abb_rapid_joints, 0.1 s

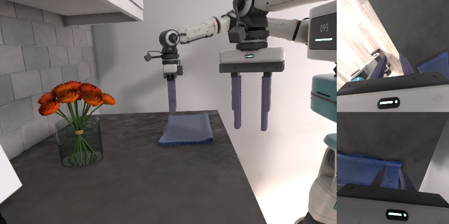R joints 107 18 -123 55 -61 78 29, 607 -192 56, 0 0 -100, 1 -100 0, 46. L joints 113 54 -104 116 104 -88 -52, 400 232 101, 0 0 -100, 93 -38 0, 46. Torso joints 380. Camera 530 831 276, 9 -97 -23, -100 -8 -6
T_ROB_R: MoveAbsJ [106.5,18.3,-122.8,55.3,-60.9,77.7,28.8], vmax, fine, tool0;
T_ROB_R: g_MoveTo 45.8;
T_ROB_L: MoveAbsJ [112.5,54.4,-104.3,116.1,103.7,-88.1,-52.3], vmax, fine, tool0;
T_ROB_L: g_MoveTo 46.4;
Set_torso [380.2];

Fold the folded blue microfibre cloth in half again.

T_ROB_R: MoveAbsJ [110.9,26.7,-123.1,69.1,-61.8,75.1,32.7], vmax, fine, tool0;
